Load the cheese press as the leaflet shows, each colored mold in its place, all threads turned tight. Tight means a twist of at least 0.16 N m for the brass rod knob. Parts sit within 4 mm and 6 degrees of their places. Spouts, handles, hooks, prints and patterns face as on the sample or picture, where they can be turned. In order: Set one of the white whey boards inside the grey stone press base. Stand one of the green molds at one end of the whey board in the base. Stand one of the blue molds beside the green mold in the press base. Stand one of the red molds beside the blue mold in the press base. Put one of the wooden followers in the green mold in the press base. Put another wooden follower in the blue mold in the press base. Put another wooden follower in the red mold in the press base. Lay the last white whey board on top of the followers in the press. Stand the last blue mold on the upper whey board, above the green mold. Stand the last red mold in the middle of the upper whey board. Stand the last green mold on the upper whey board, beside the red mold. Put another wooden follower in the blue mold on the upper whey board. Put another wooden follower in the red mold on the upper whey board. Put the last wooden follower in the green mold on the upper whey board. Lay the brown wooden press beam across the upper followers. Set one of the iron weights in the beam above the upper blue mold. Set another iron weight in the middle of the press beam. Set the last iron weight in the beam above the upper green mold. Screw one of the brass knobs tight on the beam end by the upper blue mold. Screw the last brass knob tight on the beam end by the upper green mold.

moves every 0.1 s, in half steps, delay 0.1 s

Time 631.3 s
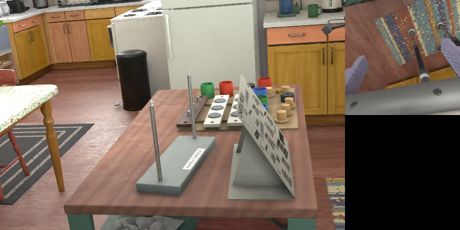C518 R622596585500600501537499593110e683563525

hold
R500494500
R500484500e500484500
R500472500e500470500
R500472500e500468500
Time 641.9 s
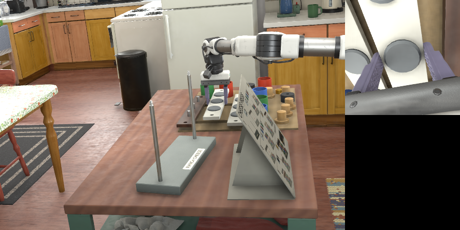C518 R532644718501600500402501521060e571576638

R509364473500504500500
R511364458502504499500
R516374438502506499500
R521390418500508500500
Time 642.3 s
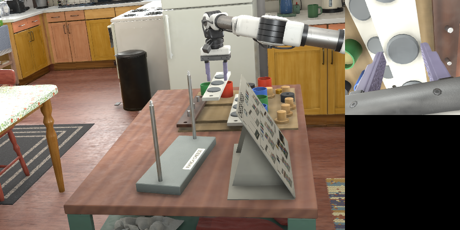C518 R533618712501600501403500523054e572562631

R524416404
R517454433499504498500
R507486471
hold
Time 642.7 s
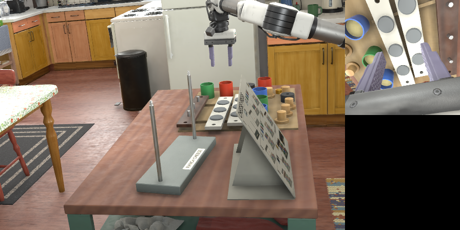C518 R537603697500600501404500527054e574552615

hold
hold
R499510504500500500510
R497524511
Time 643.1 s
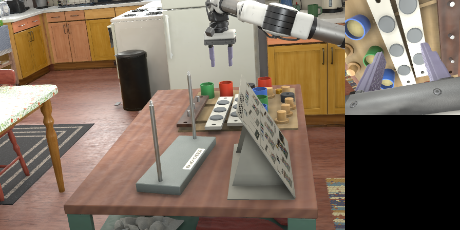C518 R537603697501600501404501527054e574552615

R495548520
R491568529500498500500
R490592540500496500500
R488606547498494501500
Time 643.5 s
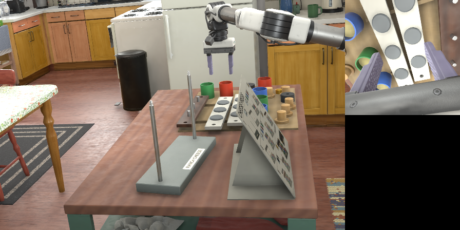C518 R536614701501600501404501526064e572556618

R489602544
R490584538
R492558525
R497536513
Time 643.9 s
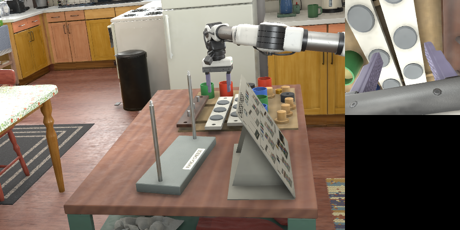C518 R534633710501600500403501524064e570567627

R497516505
R501506502
R501500502500498500500
hold
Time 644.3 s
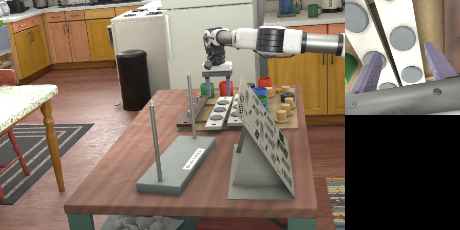C518 R534636711501600500403501524064e570569629

R500500500
R500504500
R500512500
R500526500
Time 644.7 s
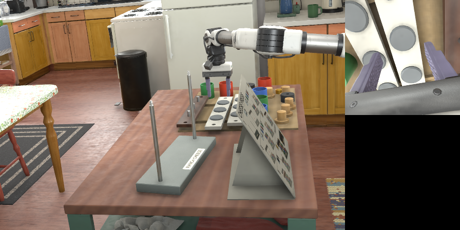C518 R534637711501600500403501523064e570570629

R500538500
R500546500
R498548501
R500542500
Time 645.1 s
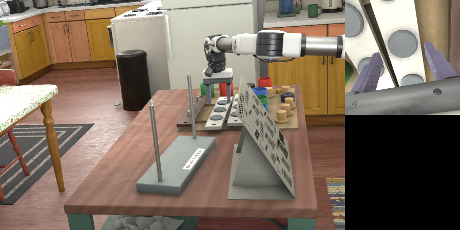C518 R534644711501600500403501523064e570573629

R500532500
R496518501
R490508503
R486502504
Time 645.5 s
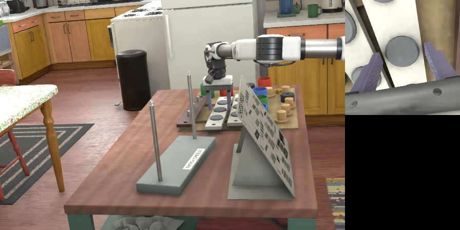C518 R533650711501600500403501524064e569576630

R484500502
R488500501
hold
R500496500
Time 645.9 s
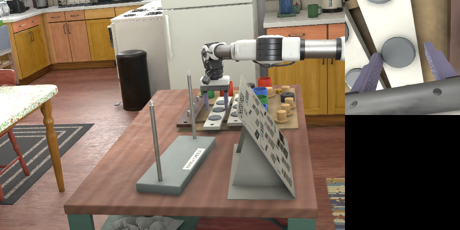C518 R531650712502600500403501523064e570577632

R504490499
R506486500
R508486500
R508490498
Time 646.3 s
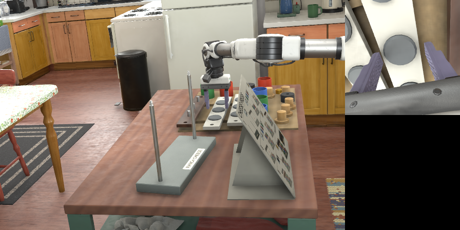C518 R532648712501600500403501523064e570576631

R503494497
hold
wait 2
R501500502500500500503
hold
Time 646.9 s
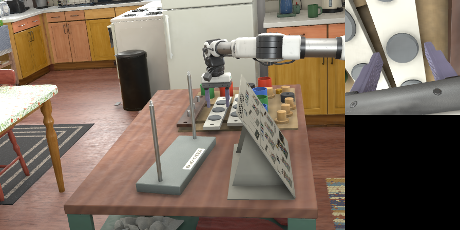C518 R532647711501600500403501523064e570575630

hold
hold
R499504498
R500510500
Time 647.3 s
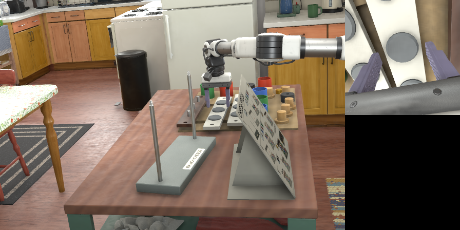C518 R532647711501600500403501523067e570575631

R500518500500502500500
R500524500
R500526500
R500522500
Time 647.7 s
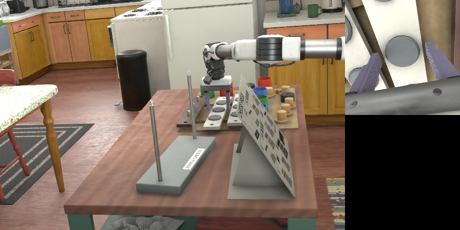C518 R532651711501600500403501524067e569577631

R500512500
hold
R500502500
hold
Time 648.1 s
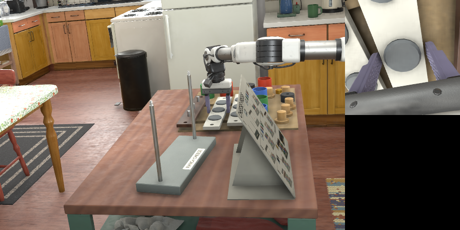C518 R532653711501600500403501524067e569578631

hold
R500500500500500500488
hold
hold
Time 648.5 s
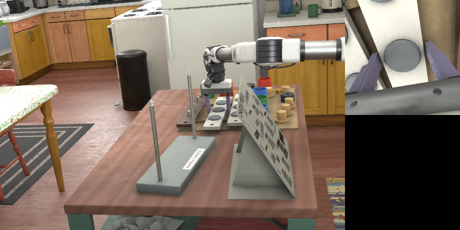C518 R532654711501600500403501524066e569579631

hold
hold
R500498500500500500494
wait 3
R500488500
R500472500
R502446499
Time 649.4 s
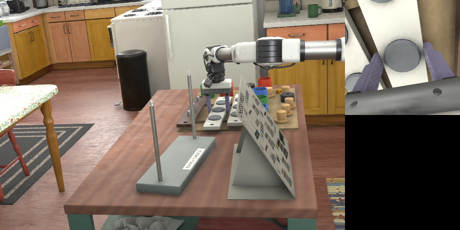C518 R532653711501600500403501524060e569578631

R501418498
R502390493
R503372487500502500500
R506364476
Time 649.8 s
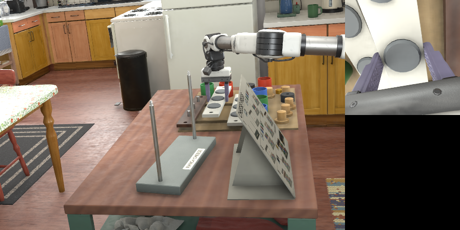C518 R532639711501600500403501524060e570571629

R507364463500504500500
R510370445
R514382430499504498500
R517402408499504498500
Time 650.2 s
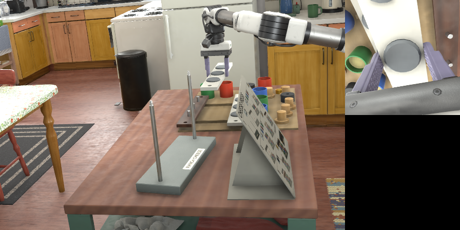C518 R533612704501600500404501527060e572557622

R520424389500504500500
R519450371500504500500
R514468361499504498500
R501482359499504498500
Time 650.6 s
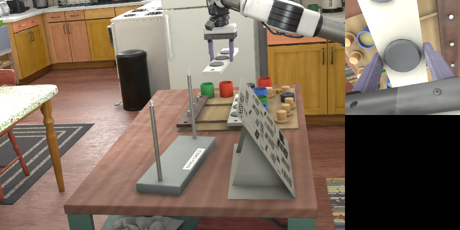C518 R537596683500600501404500529060e577548602

R487486361499504498500
R468486361
R457484365499502498500
R445484368498504501500
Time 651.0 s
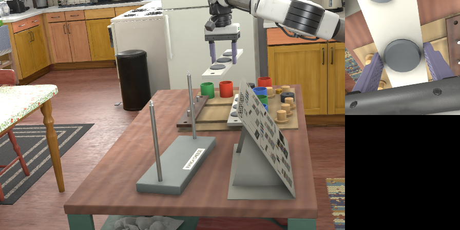C518 R535592655501600501405501532060e584548581

R436484372498504501500
R429484376
R424484382500502500500
R421484385
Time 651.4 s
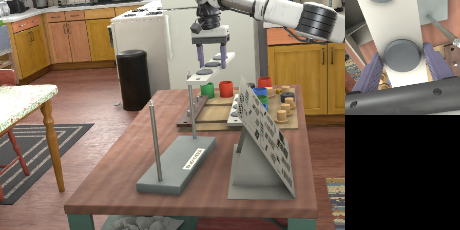C518 R522589629502600501406501535060e588549572

R421484393
R428486410
R441488427
R458492451
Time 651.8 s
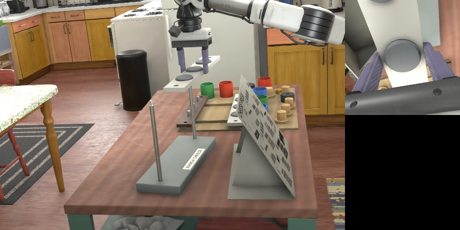C518 R509586610502600501407501535060e586551574

R473494470
R486496487
hold
hold
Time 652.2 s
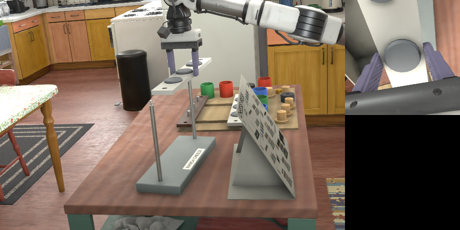C518 R501585600501600501406501535060e584551578

hold
hold
B501500500
B509498500
B521494500
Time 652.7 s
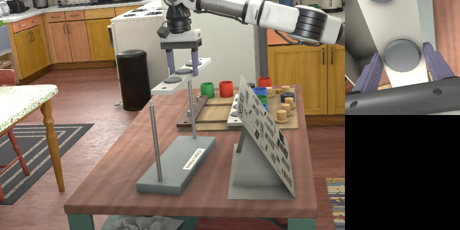C518 R500585601501600500406501535060e584551578

B530491500
B527492500
hold
hold
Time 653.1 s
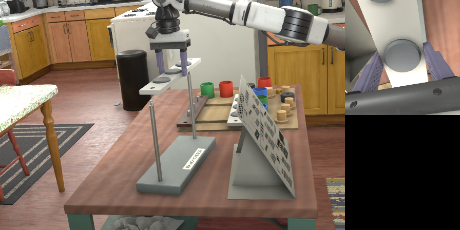C518 R491586606501600500406501535060e575551583

hold
hold
hold
hold
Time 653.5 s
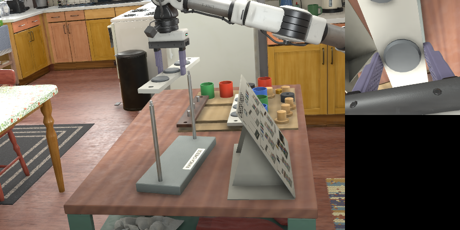C518 R491585605501600501406501535060e575551583

hold
hold
hold
hold
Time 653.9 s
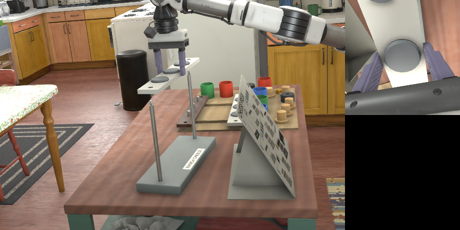C518 R491585605501600501406501535060e574551583

hold
R509496504
R519498509
R538496517
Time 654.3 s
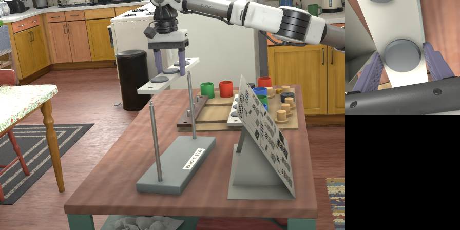C518 R492585606501600500406501535060e575551583

R557494526
R578492537
R595492545
R604492548
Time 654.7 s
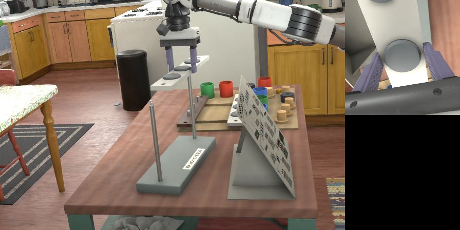C518 R502585611501600500406501535060e581550574

R604492548
R591494544
R572494534
R548496524
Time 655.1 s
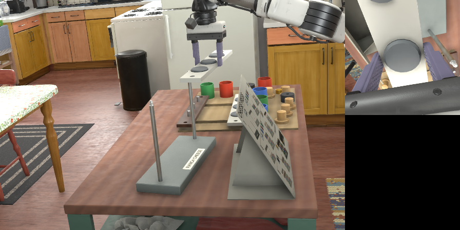C518 R522583620500600500406500535060e590547565

R531496514
R514498506
R505498503
hold
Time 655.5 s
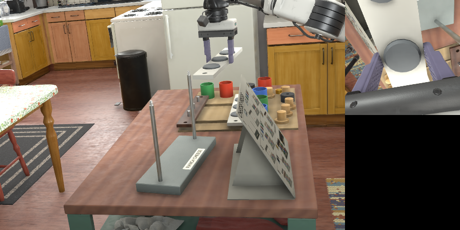C518 R530583623501600500406501535060e592546563

hold
R491498496
R481498491
R460498482
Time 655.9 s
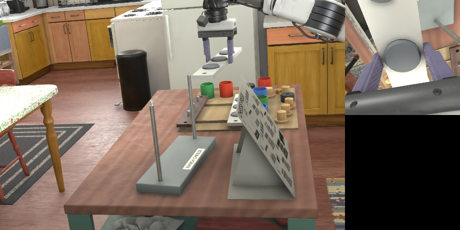C518 R528583623501600501406501535060e592546563

R441500473
R419500462
R402504454
R393506450
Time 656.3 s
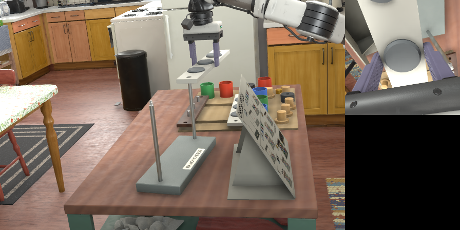C518 R515583617501600501406501535060e588548567

R396510452
R410512458
R429514468
R452514478
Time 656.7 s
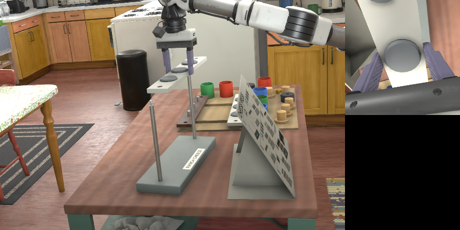C518 R496586608502600501406501535060e578551577

R474514488
R490508494
R498502499
hold
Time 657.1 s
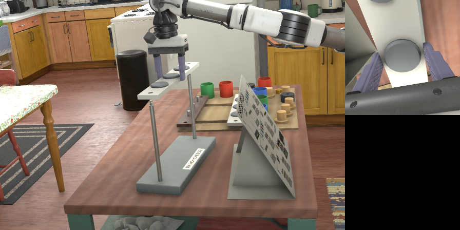C518 R491589606501600501406501535060e574553582

hold
R500500500
R501504502
R501508502
R500510500501498502500
R502510499
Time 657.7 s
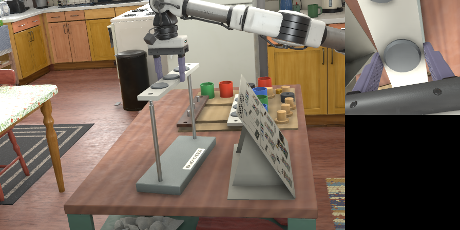C518 R491590606501600500406501535060e574554582

R502508499
R500508500
R500510500
R500510500
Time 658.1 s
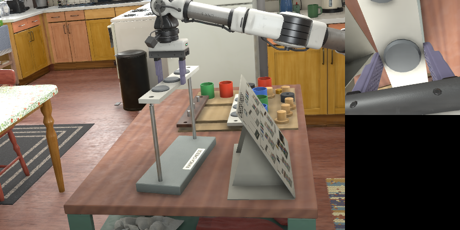C518 R491592606500600501406500534060e575555580

R502508499
R500508500
R500510500
R500510500
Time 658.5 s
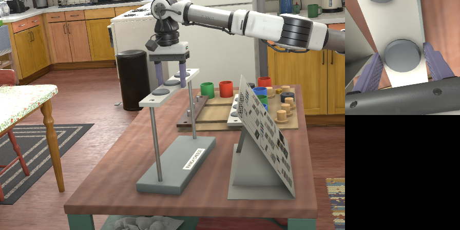C518 R491595606500600501406500534060e575556579

R502510499
R502508499
hold
hold
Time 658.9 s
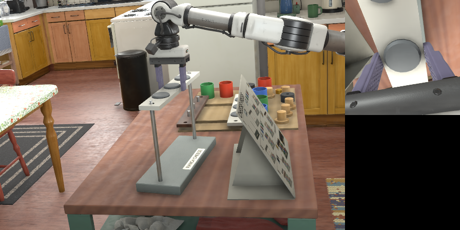C518 R491597606500600501406500535060e575557578

hold
R500496500e503488503
Re505468509
Re511454511
R500496500500500500500e512450515
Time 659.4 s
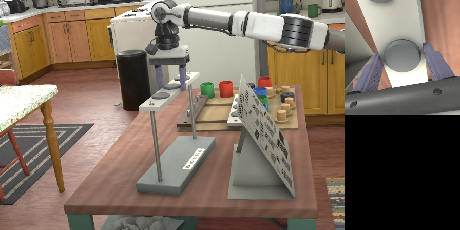C518 R491597606501600501406500535060e575554579

R500494500e512452520
Re510454522
Re511456524
R500496500e510456528
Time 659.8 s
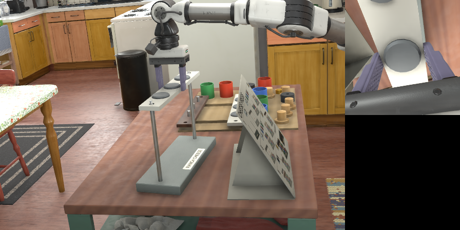C518 R491597606501600501406501535060e578545582

Re510460528
hold
R500496500
hold
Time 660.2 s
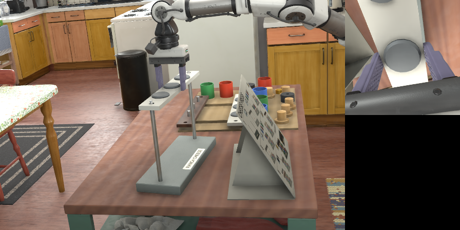C518 R491597606501600501406501534060e579538587

hold
hold
R501506502
R500516500
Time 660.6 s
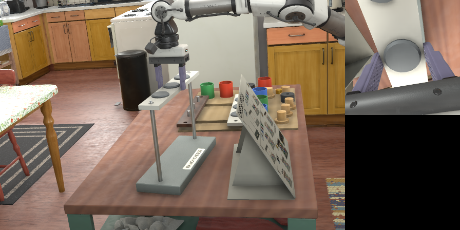C518 R491597606501600501406501535060e579538587

R500534500e500518484
R502548499e497530474
R502568499e495544466
R500580500e490558463
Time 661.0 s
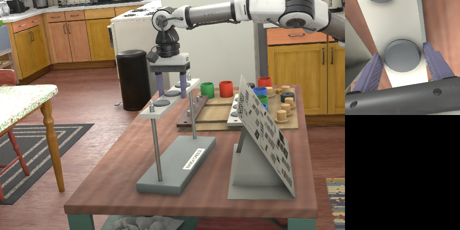C518 R491605606501600501406501535060e578541585

R500588500e490566463
R499590498e490562472
R500590500
R500588500
